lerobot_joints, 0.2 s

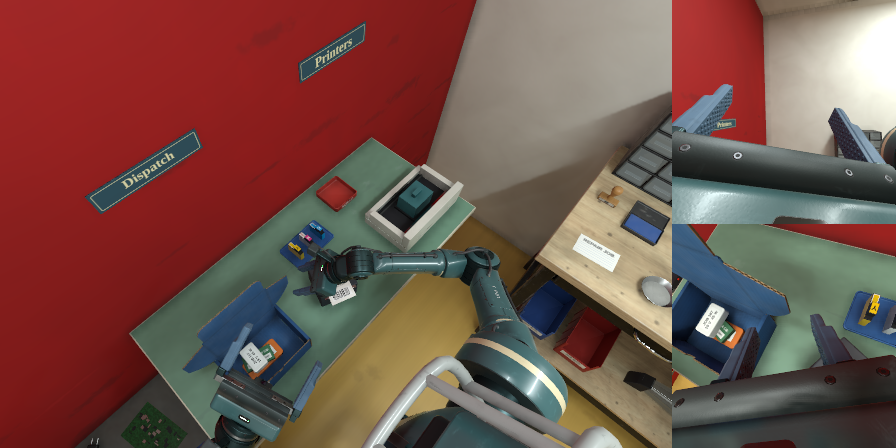R joints 44 49 -50 112 52 -57 -163, 536 -157 187, 59 41 -70, 57 -82 0, 58. L joints 36 35 -25 135 -61 16 -54, 346 35 546, 13 -83 55, -93 -29 -22, 110. Torso joints 501. Base. Camera 192 82 1141, 35 -39 -85, -73 -68 0
{"right_j1.pos": 43.5, "right_j2.pos": 49.5, "right_j3.pos": -49.7, "right_j4.pos": 111.7, "right_j5.pos": 52.0, "right_j6.pos": -56.9, "right_j7.pos": -163.3, "right_grip.pos": 53, "left_j1.pos": 35.5, "left_j2.pos": 34.8, "left_j3.pos": -25.1, "left_j4.pos": 135.1, "left_j5.pos": -61.4, "left_j6.pos": 16.2, "left_j7.pos": -54.3, "left_grip.pos": 100, "t1.pos": 501.5, "forward.pos": 0.0, "left.pos": 0.0, "turn_left.pos": 0.0}

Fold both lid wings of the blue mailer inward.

{"right_j1.pos": 43.6, "right_j2.pos": 49.5, "right_j3.pos": -49.7, "right_j4.pos": 111.7, "right_j5.pos": 52.0, "right_j6.pos": -57.0, "right_j7.pos": -163.3, "right_grip.pos": 53, "left_j1.pos": 35.1, "left_j2.pos": 37.5, "left_j3.pos": -27.2, "left_j4.pos": 133.8, "left_j5.pos": -43.0, "left_j6.pos": 3.6, "left_j7.pos": -71.8, "left_grip.pos": 100, "t1.pos": 501.3, "forward.pos": 0.1, "left.pos": -0.2, "turn_left.pos": 0.0}
